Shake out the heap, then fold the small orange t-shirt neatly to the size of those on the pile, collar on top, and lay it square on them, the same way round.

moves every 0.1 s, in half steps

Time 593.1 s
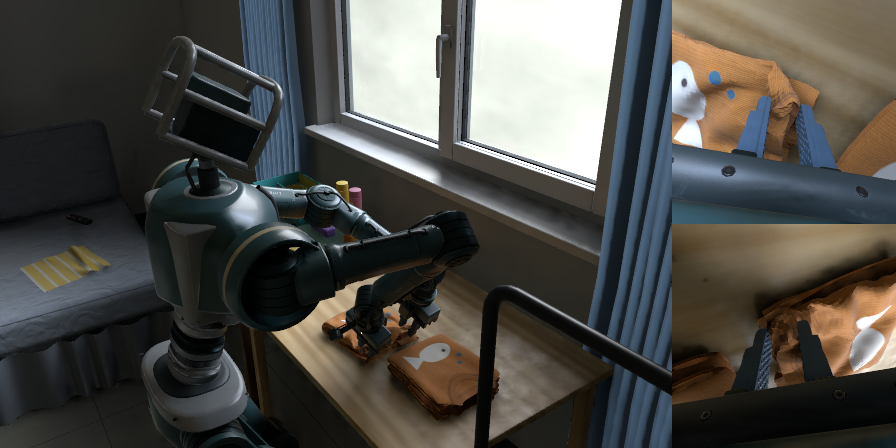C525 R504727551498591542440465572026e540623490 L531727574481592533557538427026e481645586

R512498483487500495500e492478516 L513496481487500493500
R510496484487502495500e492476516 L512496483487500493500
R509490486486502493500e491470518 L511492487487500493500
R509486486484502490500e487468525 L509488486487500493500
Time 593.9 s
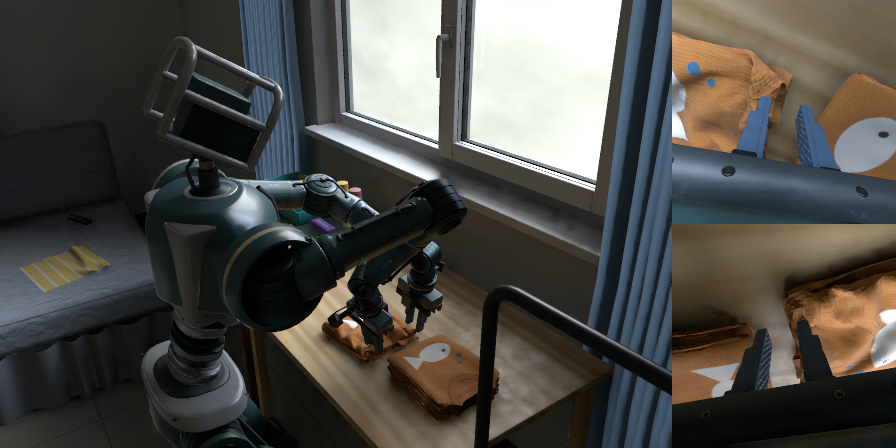C525 R507721547508597523439487578026e535610498 L535721568491598516560518422026e480641594

R492460506491500497500e498480495 L499460504491500495500
R490454509491500497500e498484495 L495454507491500495500
R486448514491502497500e497482497 L494448511489500494500
R486448516492502497500 L493448513491500497500
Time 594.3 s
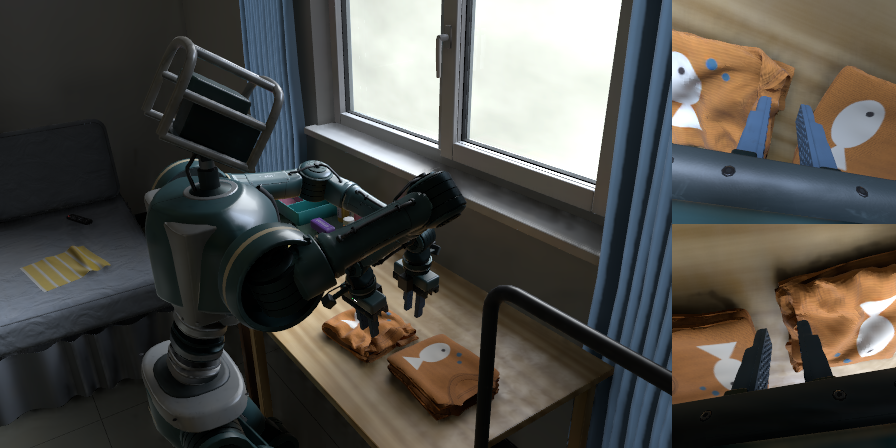C525 R505710549511598516439494579026e535606497 L534710570495599509561510421026e477635603

R490466511 L495466509494500498500
R496488505498500499500
L500500500
hold
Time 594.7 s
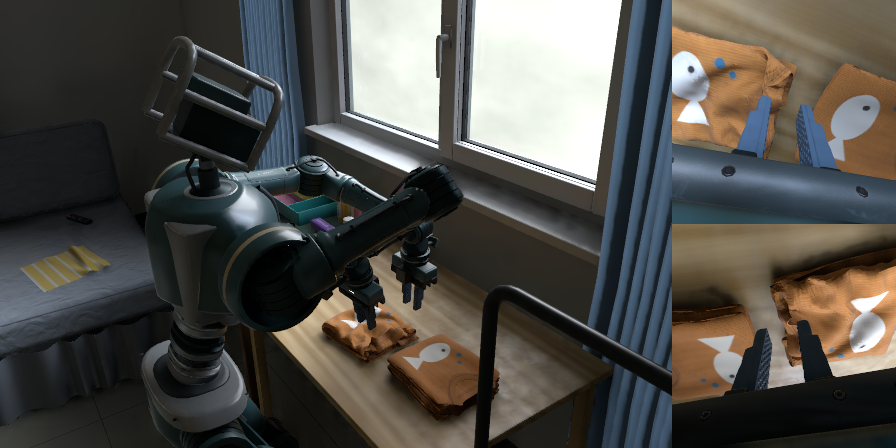C525 R504708550511598515439495579026e533604498 L534707571496600508561509421026e475633606

hold
hold
hold
L500502500
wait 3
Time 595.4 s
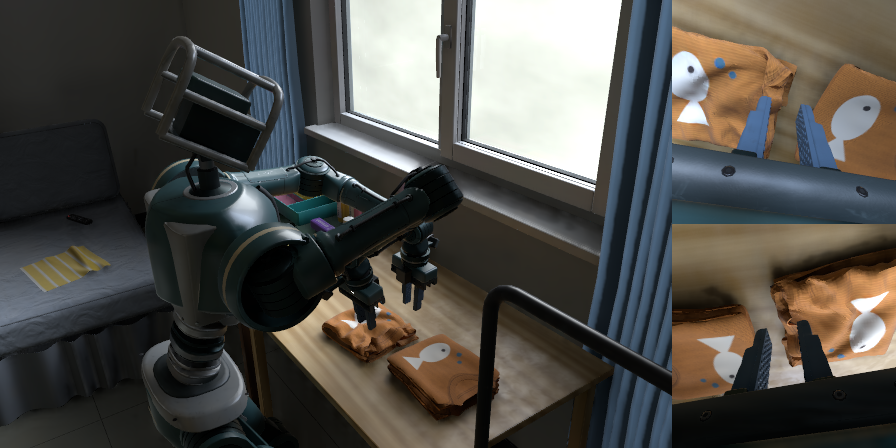C525 R504708550511598515439495579026e533604498 L533708571496600508561509421026e475633606

R493500514500500500536 L489500513497500501536
R483498530499502497500 L476500526496502501500
R472498549498502495500 L464500542494502500500
R465500562498502495500 L456498552491502501500
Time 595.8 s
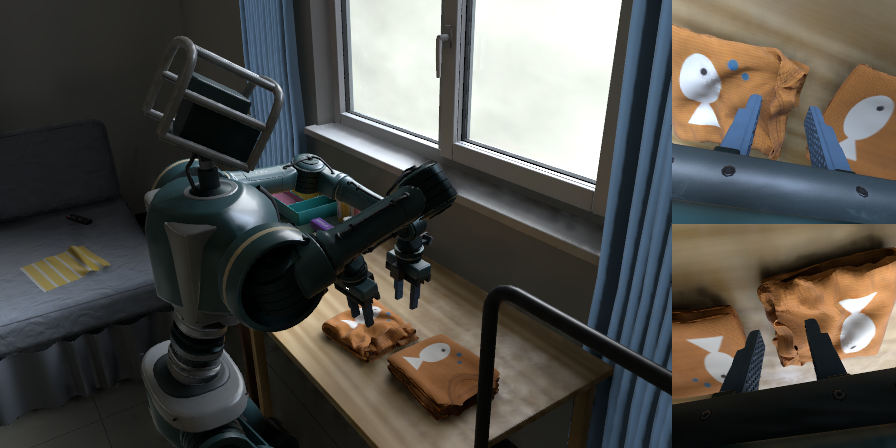C525 R501707556513598514440497580044e531605504 L529708576496600505560507420047e471633612

R464500566498504495500 L454498558491502501500e453492560
R466500566498504493500 L454500558490504503500
R466498566500504494500 L457500557490504503500
R465500564498504495500e463528551 L459502557491502501500
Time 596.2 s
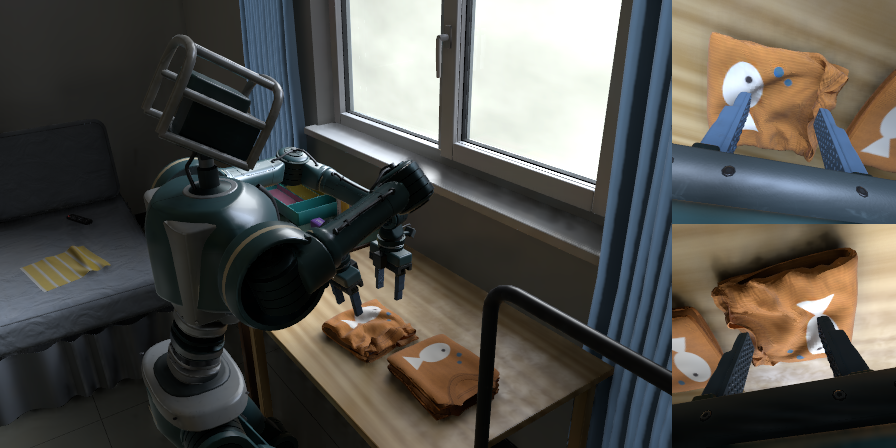C525 R494707570518598512442501581062e523608518 L519707588494600498558502419062e461632625

R465506562496502494500e468554548 L461508556490502499500
R467514563494502494500e471574545 L461514556489502496500
R468524561494502494500e465578545 L461522556489500496500
R469530557494504494500e459580543 L464530555489500496500
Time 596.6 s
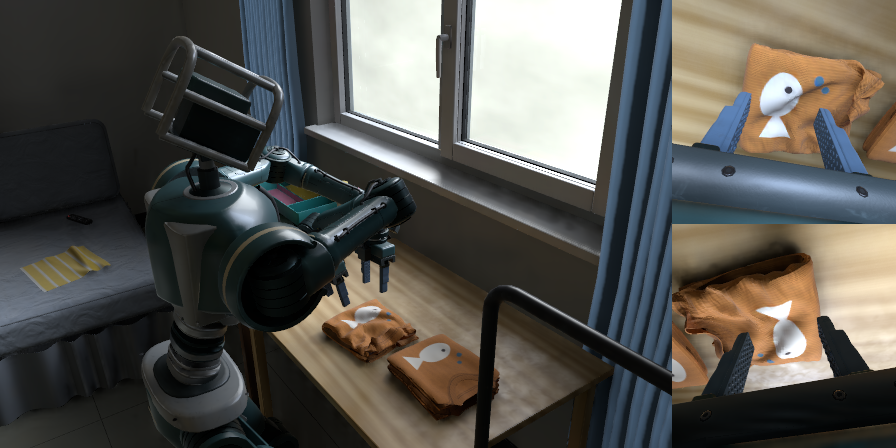C525 R487710583522597507444507582062e516621527 L511710600497599490557494418062e448634634

R475528546494502494500e461572533 L471528545491502497500e471510517
R482522534496502494500e469556521 L480522533492502497500e472508513
R491512518e481534512 L491512518
hold
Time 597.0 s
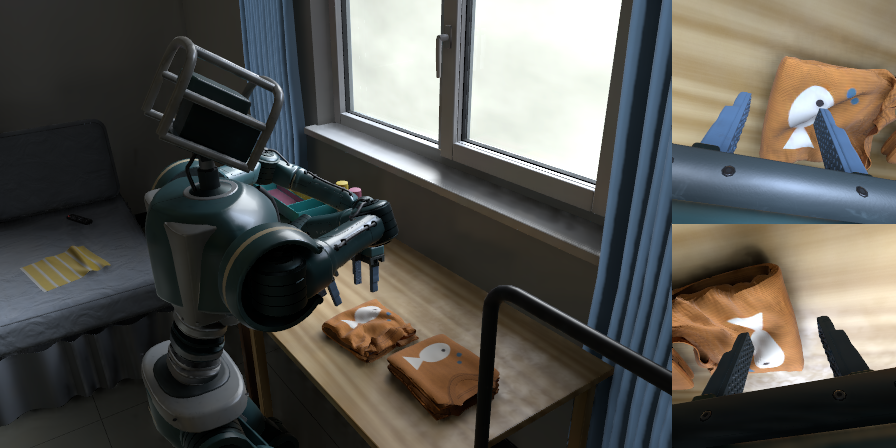C525 R483715590526596503445512583062e509633533 L506715607499599485556488418062e441636638

hold
hold
R500500500
hold
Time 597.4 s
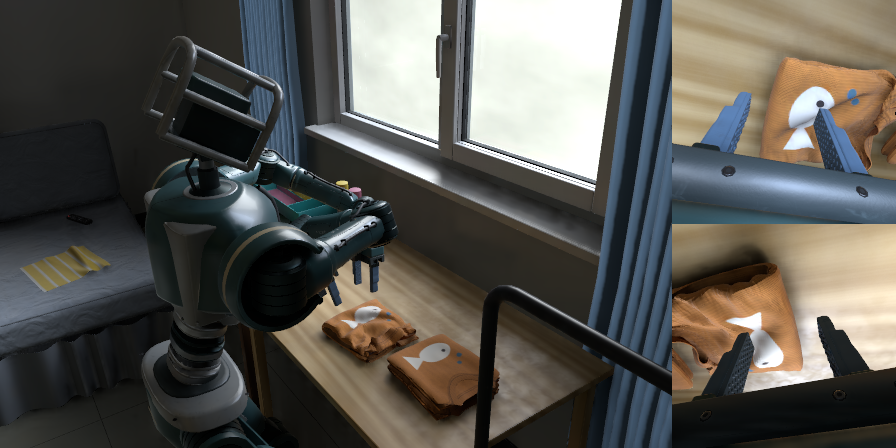C525 R483715591526596503445512583062e509633532 L506715607499599485556488418062e441636638

R500510500 L498508499
R500526500499500502500e499532497 L497524501
R500538500e498554495 L495538502
R502540501499500502500e500556489 L497540503500502500500
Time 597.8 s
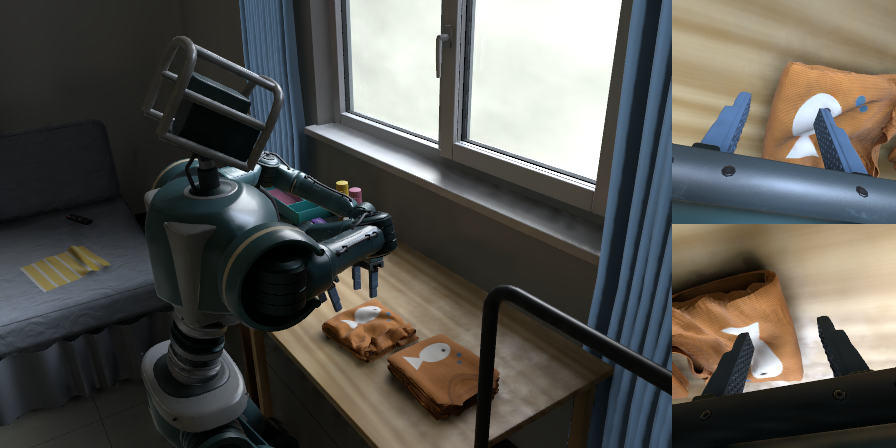C525 R483720591525597503445512583062e509639532 L506721607499599485556488418062e441638637

R500536500499500502500e496544492 L497534501
R500532500 L497530501
R500528500 L497528501
R500526500e495520496 L497526501
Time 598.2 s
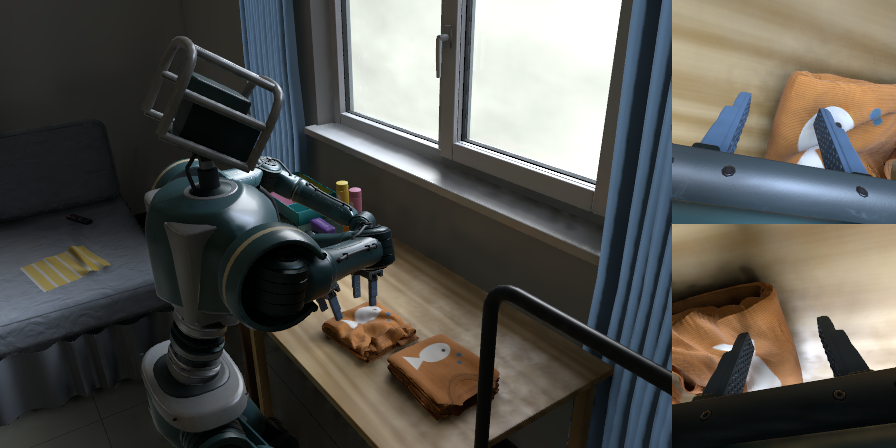C525 R483727591525597502445512583062e508646531 L505727607498599485556488418062e442641636

R498522499e496528492 L500522500
R500520500e496526492 L502520501
R500518500e495520496 L500518500
R500514500 L500514500
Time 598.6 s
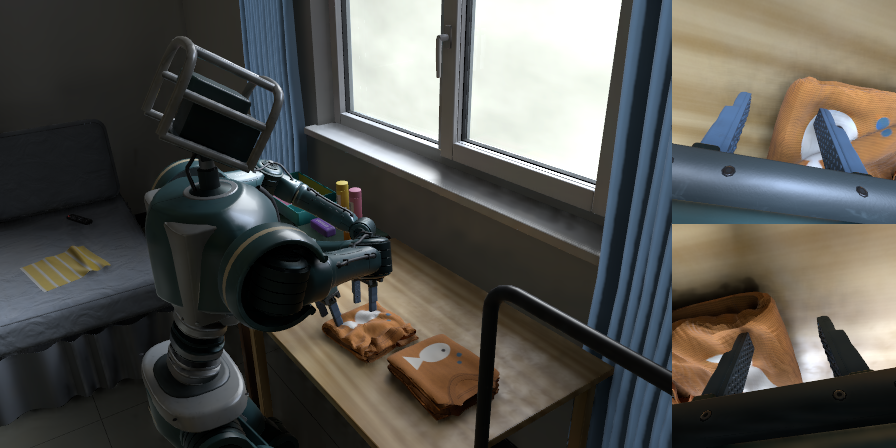C525 R483731591525597502445512583062e507651530 L505731608498599485556488418062e442644635

R500510500 L500510500
hold
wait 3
R500502500 L500502500
R502504501 L500504500
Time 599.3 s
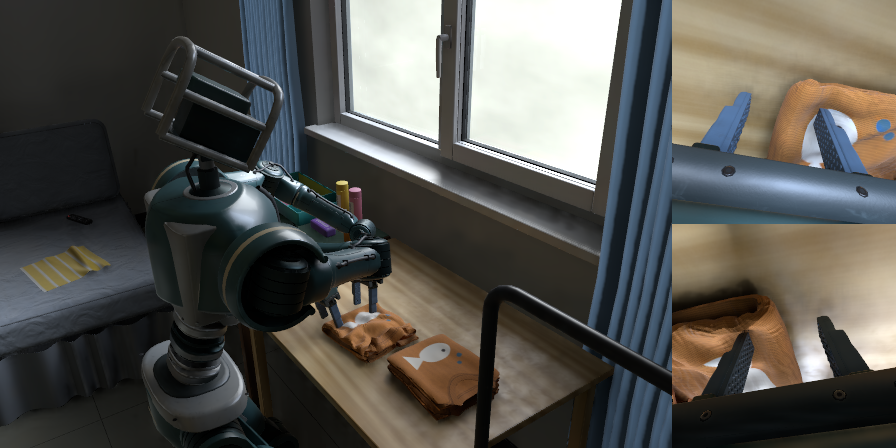C525 R483732591525597503445512583062e506652530 L505732608498599485556488418062e442644635

R502506501 L501506498
R502506501 L501508498
R500506500 L501508498
R500506500 L500506500
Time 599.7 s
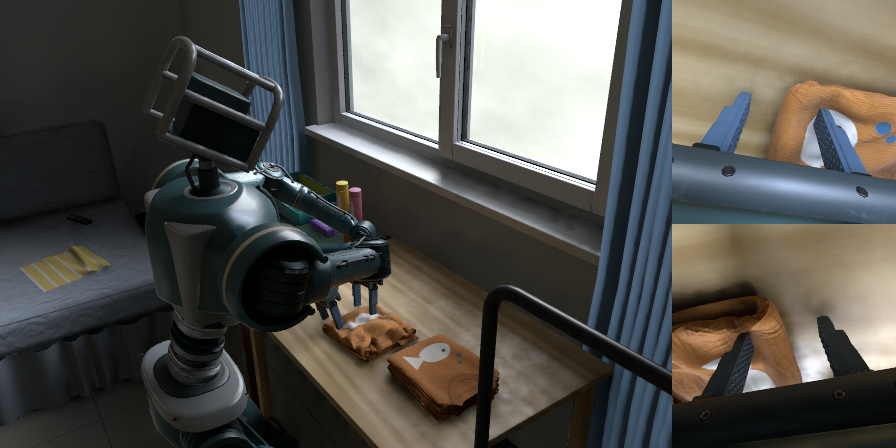C525 R483733591525597503445512583062e506653530 L505733607498599485556488418062e443645635

R502506501 L498506499
R502506501
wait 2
R502506501
L498506499
hold
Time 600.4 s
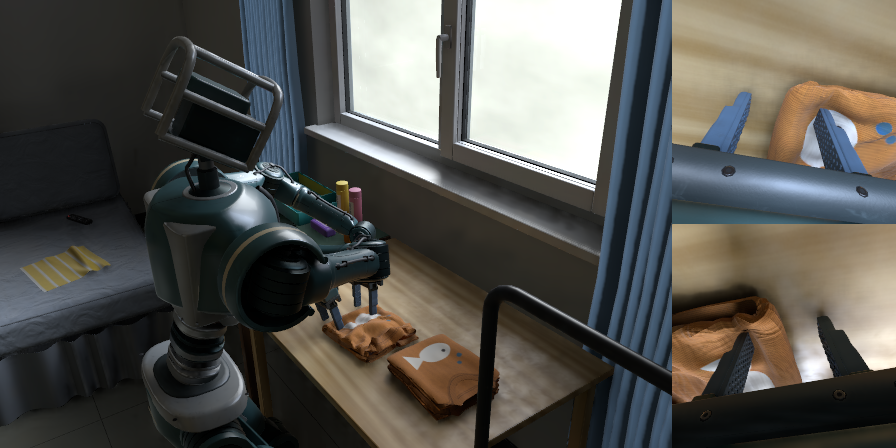C525 R483734591525597503445512583062e506653530 L505733607499599485555488418061e443645635

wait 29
R503506499500500500460 L499506497500502500460
R504504495500500500460 L502506494500502500460
R508504490500500500460 L503506491499500502460
R508504490500500500460 L503506491501500503460
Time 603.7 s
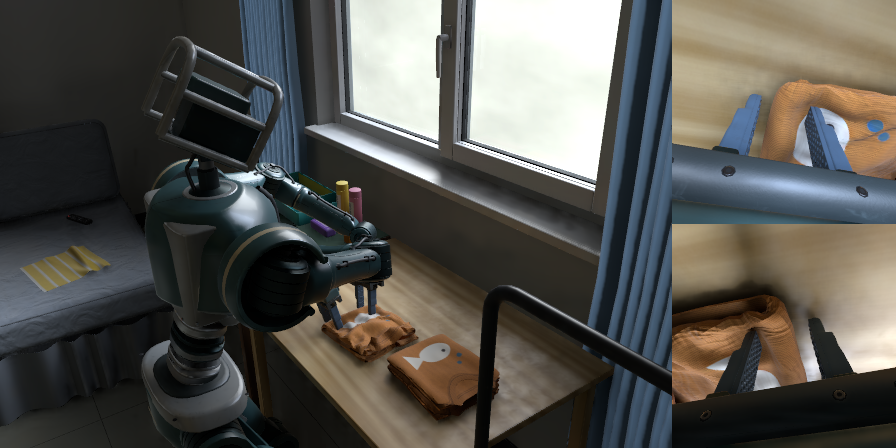C525 R484734590525597503445512583042e507653529 L506733606499599485555488417039e443645634

R506506489499500502460 L503506492501500503461
R505506491499500502467 L503508492
R505506491 L503508492
R505506493 L502508494
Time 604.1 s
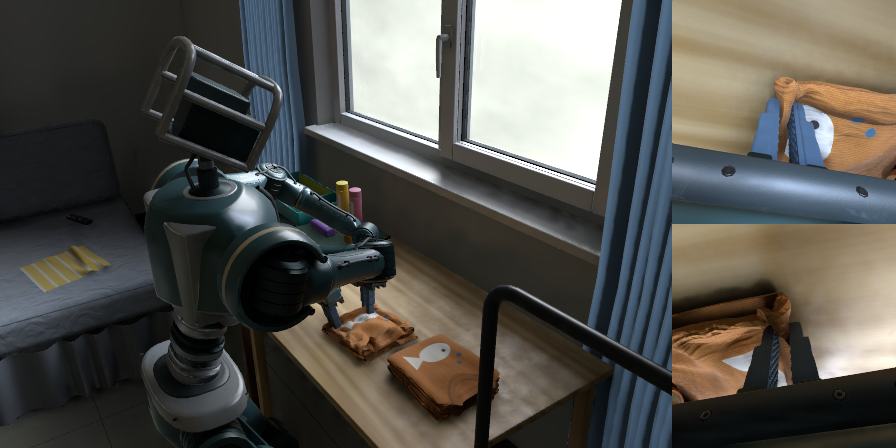C525 R485733588524597502445512583009e509652528 L507733604499599485555488417008e445646633

hold
L498508499500500500500
L498506499
hold
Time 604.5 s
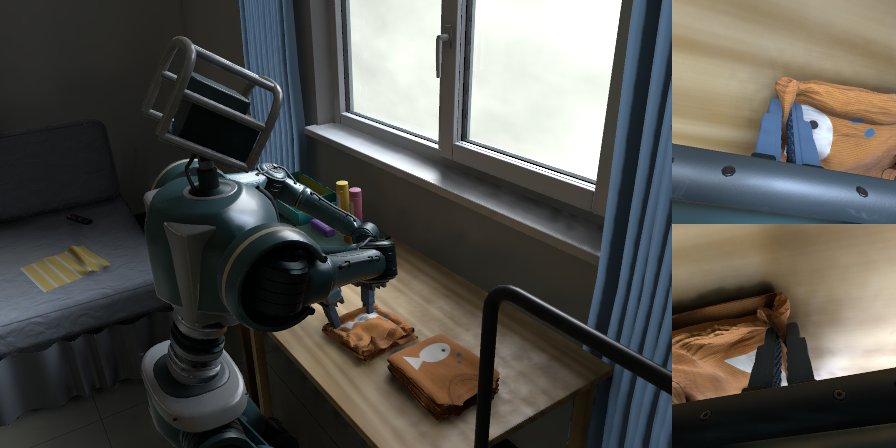C525 R485733588524597503445512583007e509652528 L508733604499599485555488417007e445645634

hold
hold
R503504497
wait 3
R503494499 L499496497
R503482497 L499484496
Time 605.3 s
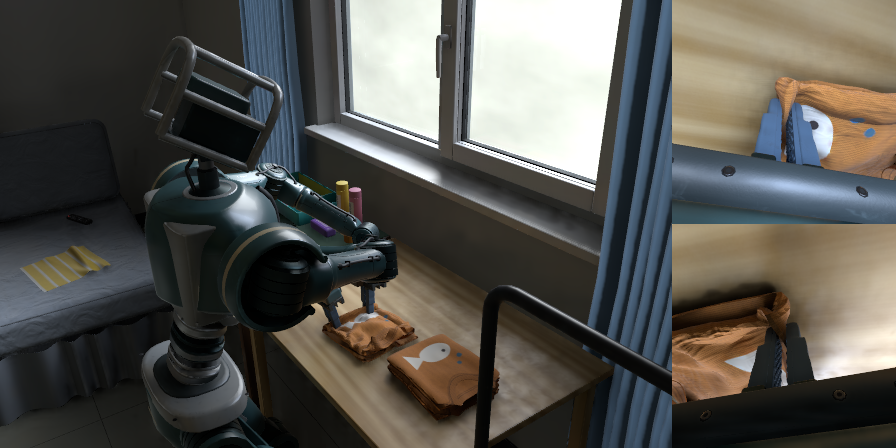C525 R485733587524597502445512583007e510652527 L507732604499599485555488417006e445645634

R504474495499502497500 L501476496
R505470493 L504470495498500499500
R505466493 L504464495
R505462493498500499500 L505462493498500499500
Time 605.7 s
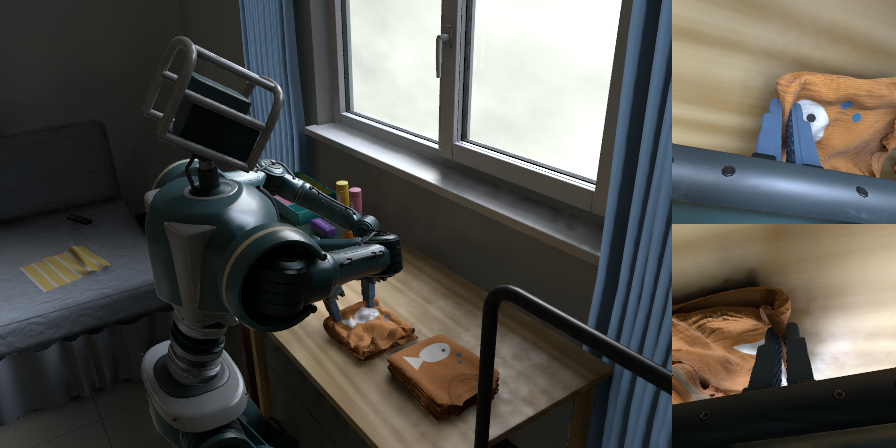C525 R486727586525597502446513583006e512648527 L508726603499599484555487417006e444643635

R505458491496500499500 L508460490496500499500
R507456487 L508456488
R509452486499502497500 L511450487496498499500
R512448483 L512448483497498497500e503472503
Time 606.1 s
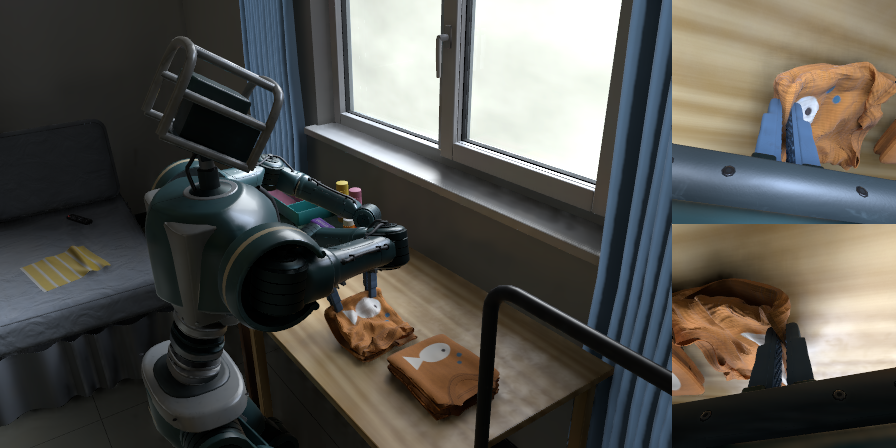C525 R487717584526596500446515583006e516643526 L510717600500598482555485418006e444639636

R516444480499502497500 L516446480495500496500
R514444477499502497500 L516446478
R516444478499502497500 L517442476497500497500
R516446478497502497500 L516442478497500497500
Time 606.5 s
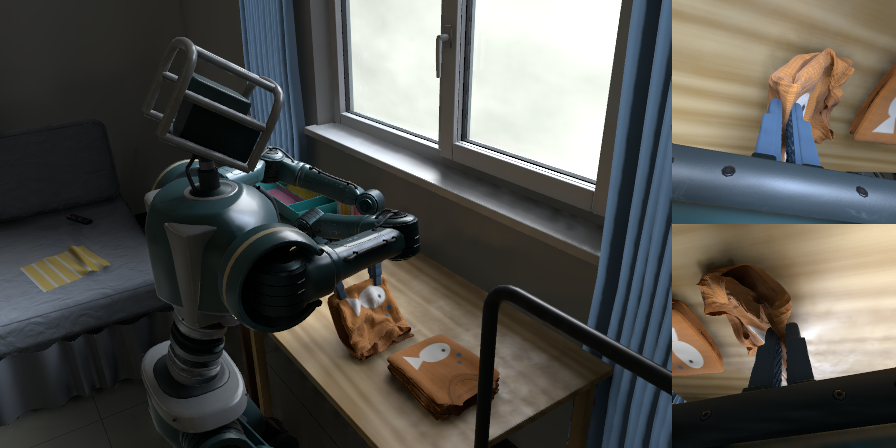C525 R491705579528596500447516584006e521635522 L513705596503598480555482418006e445634636

R516444478 L518444479495500496500
R519442477 L521442478495500496500
R521440478499500497500 L521440476497500497500e513472494
R521438476497500497500 L524438474497500497500e518470491
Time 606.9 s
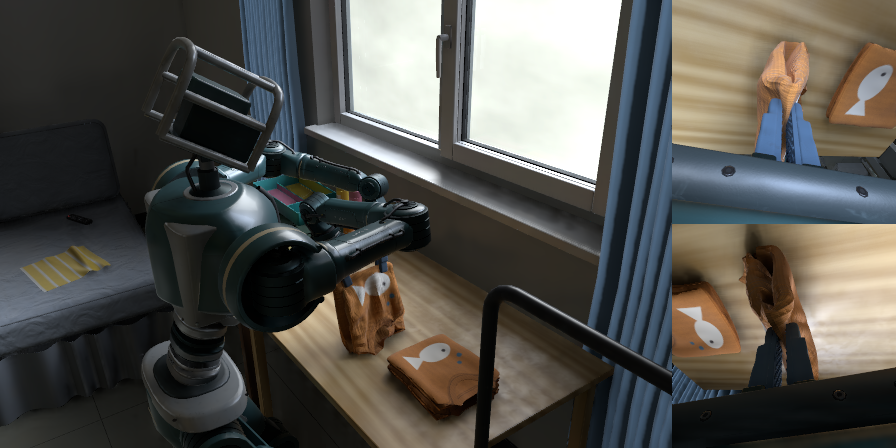C525 R494693575529596499448517584006e525628518 L517693591505597477554478419006e447629635

R524438474e508476490 L524440474497502497500e517474489
R523442476499500497500e518474474 L524444474495502496500e516480491
R524450474499500497500 L524450474495500496500e514480490
R524454474 L524454474497500497500
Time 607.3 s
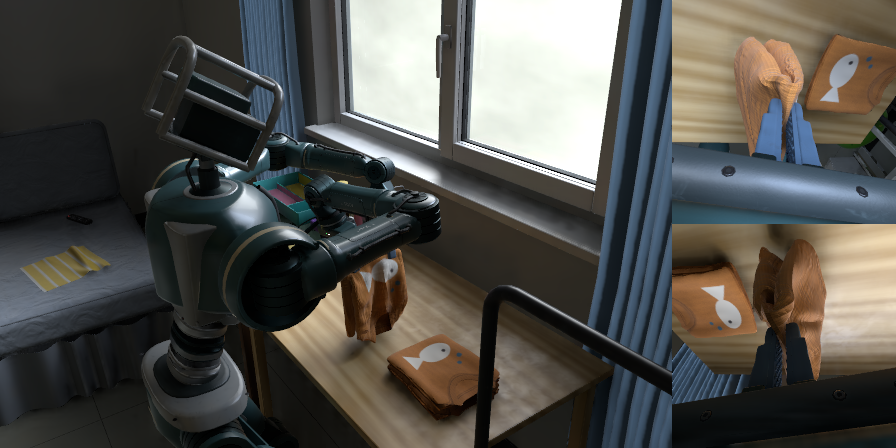C525 R499681569531595498448519583006e529621513 L522681586508596474553474419006e451624632

R521460478499502497500e511462476 L523460476498500495500
R521464478497502497500e505452479 L523464476498500495500
R521466478e506458477 L523466478495500496500
R521468478499502497500 L523468478495502496500
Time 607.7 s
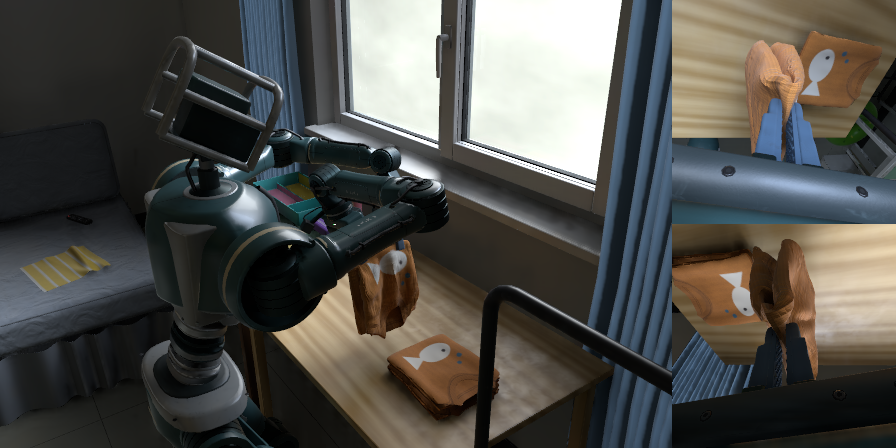C525 R504673565533594496449521583006e531613508 L527673581511595472552471420006e455621629

R523472478499502497500 L523474478497502497500
R522476480 L523476478498500495500
R520478479499502497500e504472478 L523478478496500494500
R517482481499502497500e499460478 L519482481
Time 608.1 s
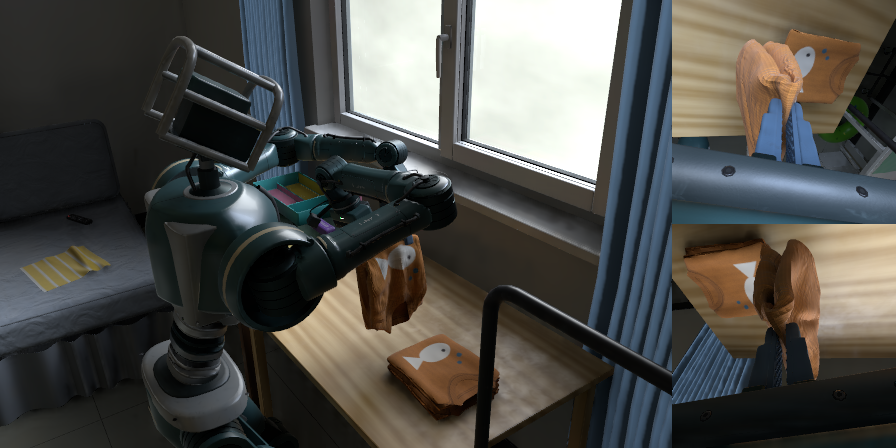C525 R508668560534594495450522584006e533609502 L532667576513594470550467420006e458620627

R513490488 L510490489
hold
L501502498498500499500
hold
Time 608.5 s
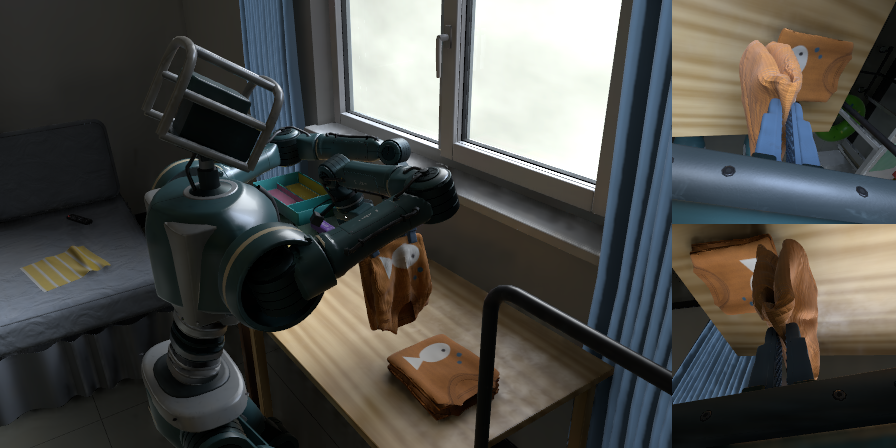C525 R510666559535594495451523584006e533605500 L533666575514594469550466420006e459620625

L500500500
hold
hold
hold
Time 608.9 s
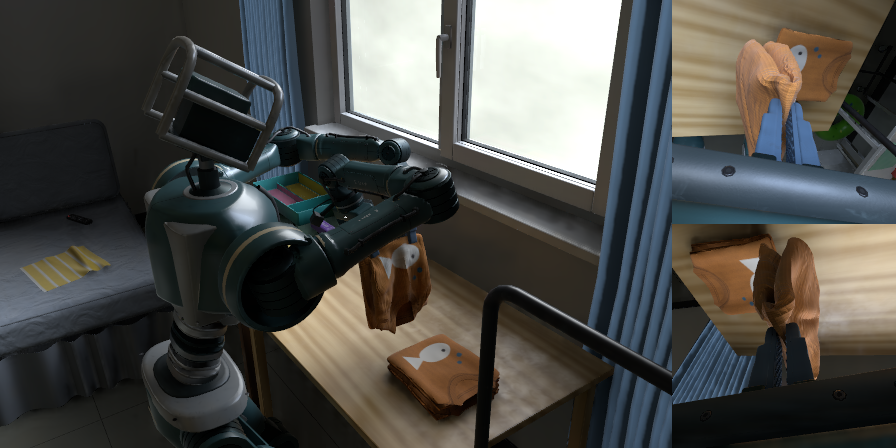C525 R510666559535594495451523584006e533605500 L533666575514594469550466420006e459620625

hold
hold
hold
hold
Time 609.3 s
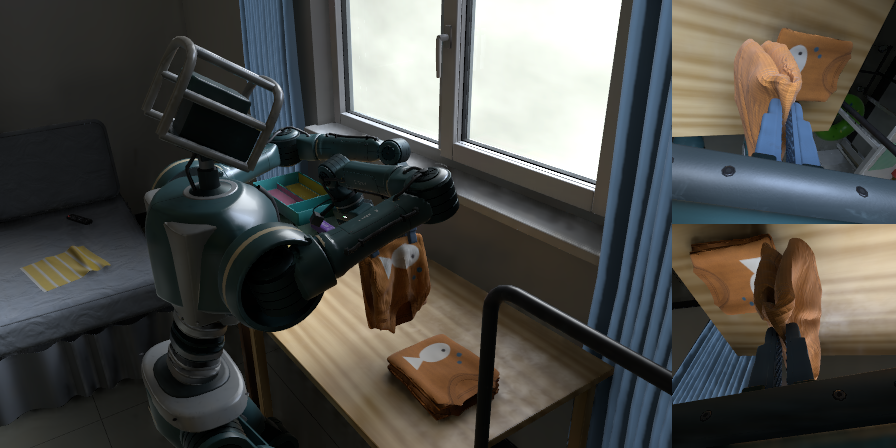C525 R510666559535594495451523584006e533605500 L533666575514594469550466420006e459620625

hold
hold
hold
hold
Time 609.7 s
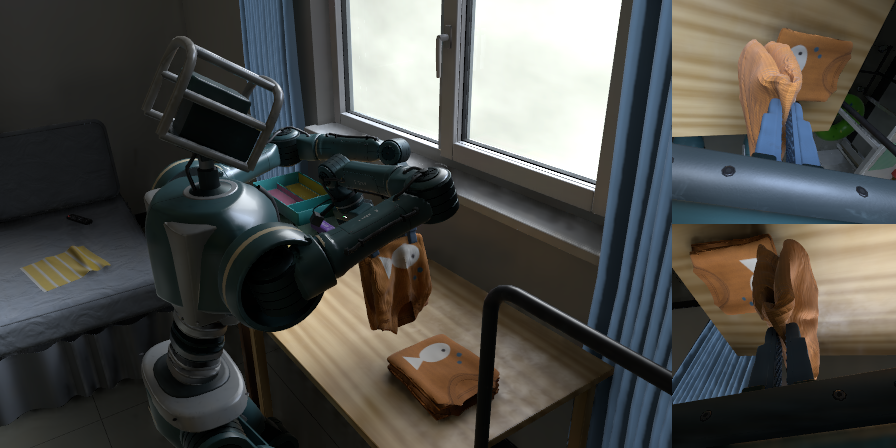C525 R510666559535594495451523584006e533605500 L533666575514594469550466420006e459620625

hold
hold
hold
hold
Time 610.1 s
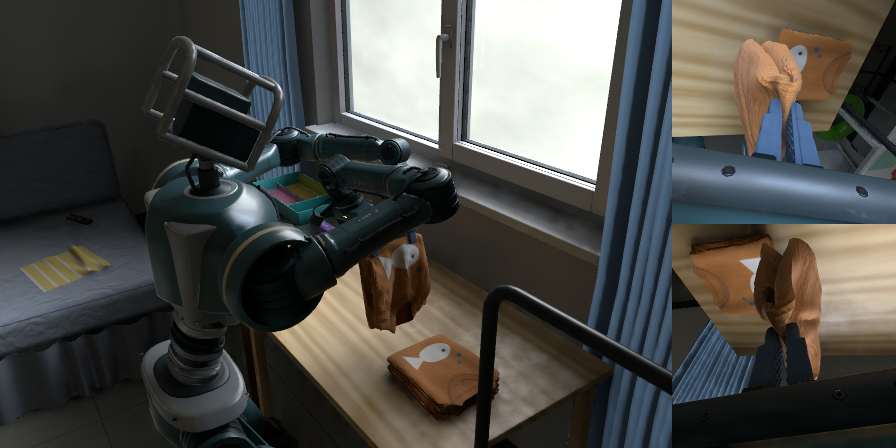C525 R510666559535594495451523584006e533605500 L533666575514594469550466420006e459620625

hold
hold
hold
hold
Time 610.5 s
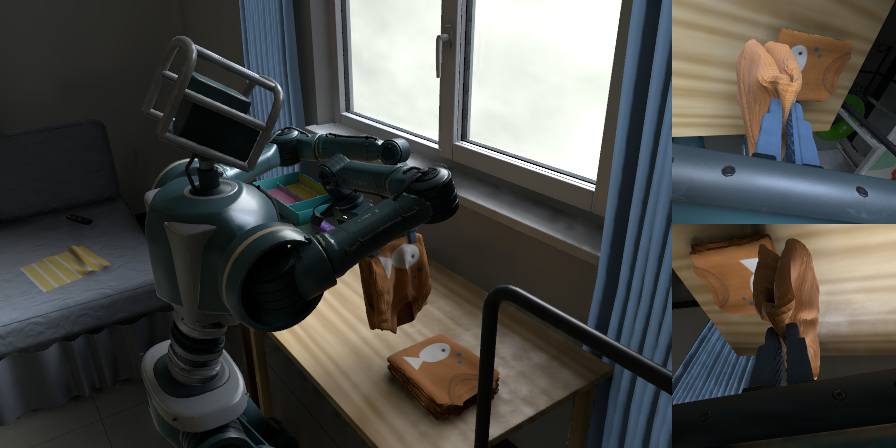C525 R510666559535594495451523584006e533605500 L533666575514594469550466420006e459620625

Re489470500
Re477440500
R497498501e468426499
Re461428501
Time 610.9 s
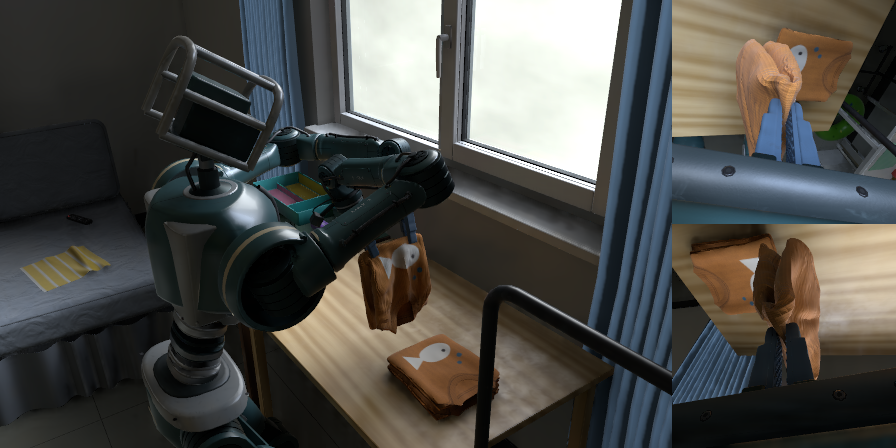C525 R510666559535594495451523584006e529596500 L533666575514594469550466420006e459620625

Re457430502
Re454434503
Re449438505
Re451448506
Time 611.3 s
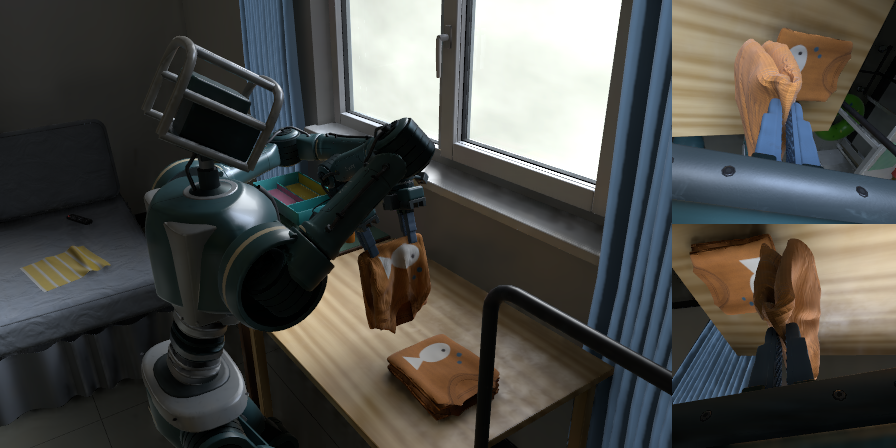C525 R510666559535594494451523584006e519582501 L533666575514594469550466420006e459620625

hold
hold
hold
hold
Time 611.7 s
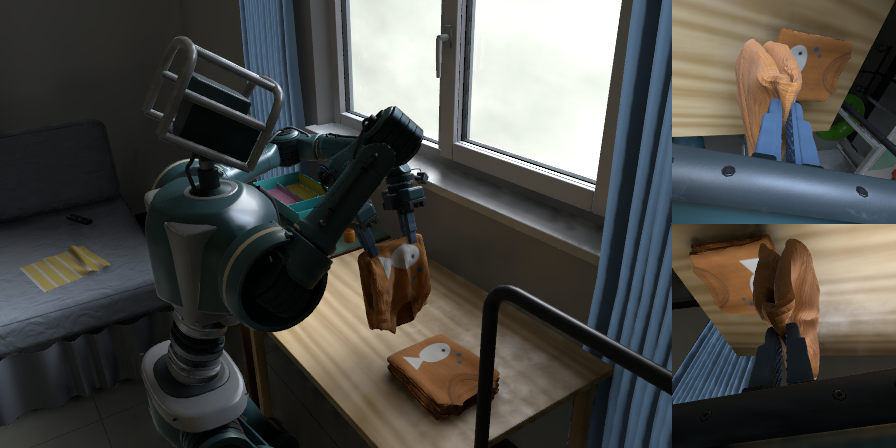C525 R510666559535594494451523584006e516578501 L533666575514594469550466420006e459620625

R500498500
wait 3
R500500500
hold
R508500490497500497500 L508500490499500497500
R521500471491502495500 L521500471494500494500e518500485
R532500458488502492500e502490484 L530500456490502492500e522504480
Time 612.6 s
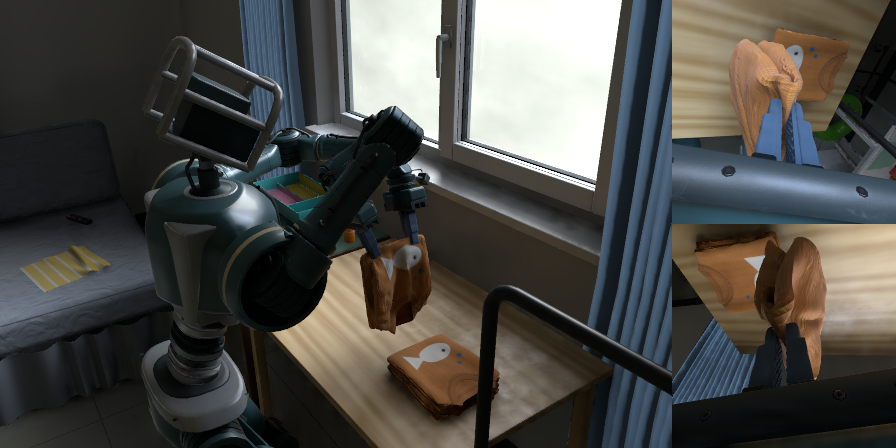C525 R512666556536593492452526584006e516578500 L535666572515593467549464421006e461620624

R536500453488504492500e502488482 L536498453490500492500
R536498453488504492500e502490482 L534500453490500492500
R536500453486502491500e502494482 L533500454490500492500
R533500454486502491500e503494484 L533500454488500492500
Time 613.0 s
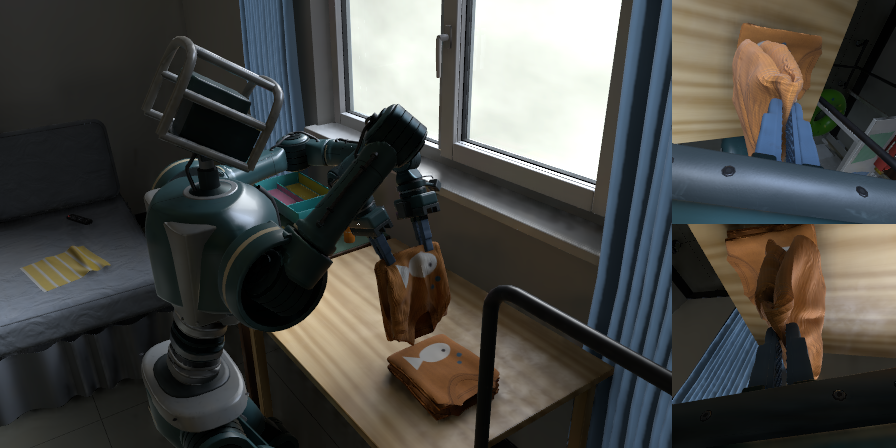C525 R519666546542589483455536582006e517576496 L542666562520590460547456423006e466622619

R533500454486504493500e503496486 L533500454488500492500
R532500456487504493500e503496486 L531500454491502490500
R532502456488502492500e503496486 L531500454491502490500
R533500454486502491500e502496488 L530500456490500492500
